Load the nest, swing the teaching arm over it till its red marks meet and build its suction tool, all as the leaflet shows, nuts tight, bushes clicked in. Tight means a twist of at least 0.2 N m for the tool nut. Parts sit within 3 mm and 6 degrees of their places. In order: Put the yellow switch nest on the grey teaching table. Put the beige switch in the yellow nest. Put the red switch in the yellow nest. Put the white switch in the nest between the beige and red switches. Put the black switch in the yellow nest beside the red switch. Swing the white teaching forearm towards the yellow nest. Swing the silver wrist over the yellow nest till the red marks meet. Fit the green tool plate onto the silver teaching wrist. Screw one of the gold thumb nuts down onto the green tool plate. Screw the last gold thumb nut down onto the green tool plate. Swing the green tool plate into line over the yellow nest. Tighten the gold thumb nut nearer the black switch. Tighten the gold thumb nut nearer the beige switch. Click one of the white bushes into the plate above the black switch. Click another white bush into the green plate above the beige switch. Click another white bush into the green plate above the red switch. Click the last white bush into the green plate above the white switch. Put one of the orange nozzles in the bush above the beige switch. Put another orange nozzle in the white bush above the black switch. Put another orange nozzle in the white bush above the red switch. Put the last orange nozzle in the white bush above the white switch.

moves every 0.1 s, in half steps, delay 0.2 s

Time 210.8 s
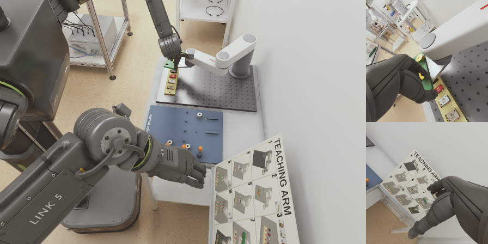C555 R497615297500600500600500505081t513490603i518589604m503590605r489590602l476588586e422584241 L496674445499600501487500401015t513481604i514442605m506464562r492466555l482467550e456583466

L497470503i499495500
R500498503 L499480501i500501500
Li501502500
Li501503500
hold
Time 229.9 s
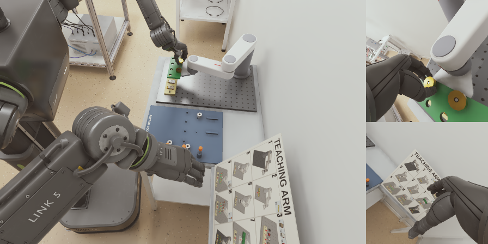C555 R497615297500600500600500505081t513490603i518589604m503590605r489590602l476588586e422584241 L499675454500600500439500421017t514474604i520444605m505445605r492464547l482465543e443585479

hold
L497498500500512500500e490510510
L497498500500520500500e478518521
L499498501500520500500
hold
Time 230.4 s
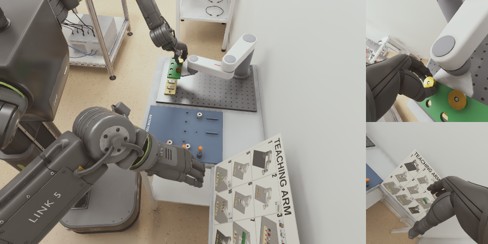C555 R497615297500600500600500506081t513490603i518589604m503590605r489590602l476588586e422584241 L499675454500600500437500422017t513474604i520444605m505445605r492464547l482465543e443586480

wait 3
Lt497480492i499509497m500509496
Lt499493498i500503499m500503499
Lt500501500i500499500m500499500
Lt500501500i500499500
Lt499501500i500498500m500498500
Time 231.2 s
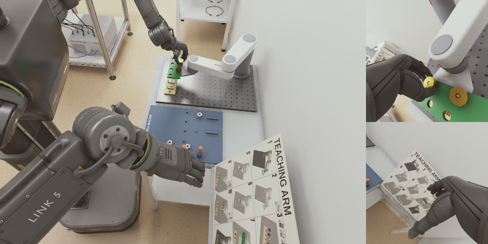C555 R497615297500600500600500505081t513490603i518589604m503590605r489590602l476588586e422583241 L499675454500600500432500427017t513474604i520444605m505445605r492464547l482465543e440588482

L497500500t499501500i500498500m500498500
Lt499503500i500496500m500496500
Lt500504500i500498500m500496500
Lt500504500m500498500r500500501l500500501
Lt500503500m501499500r500502503l500501503
Lr500501505
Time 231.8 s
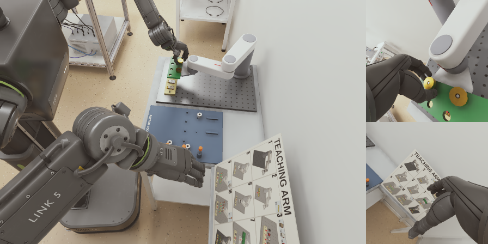C555 R497615297500600500600500505081t513490603i518589604m503590605r489590602l476588586e422583241 L499675454500600500432500427028t513480604i520440605m504439605r492464547l482465543e440588482

L499498499500496500500i500499500r500501503l501501504
L500498500500492500500r500500502l500500503e503508497
Lr500500502e503510497
hold
Lr500500502l500500501
